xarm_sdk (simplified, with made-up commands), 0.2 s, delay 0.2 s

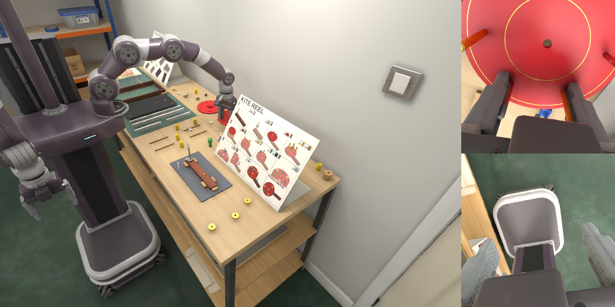R 334 -104 105, 0 0 -100, 0 -100 0, 94. L 183 680 78, 0 1 -100, 97 25 0, 63. Base. Camera 1078 43 755, -62 46 -64, 59 81 0
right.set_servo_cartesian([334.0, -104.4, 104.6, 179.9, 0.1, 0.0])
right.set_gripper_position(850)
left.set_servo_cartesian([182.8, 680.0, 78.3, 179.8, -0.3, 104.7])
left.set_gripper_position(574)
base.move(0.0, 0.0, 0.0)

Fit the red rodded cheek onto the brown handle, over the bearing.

right.set_servo_cartesian([334.0, -103.8, 104.7, 179.9, 0.1, 0.0])
left.set_servo_cartesian([163.4, 688.2, 99.8, 179.7, -0.1, 140.1])
left.set_gripper_position(483)
base.move(-0.1, 0.1, 0.0)
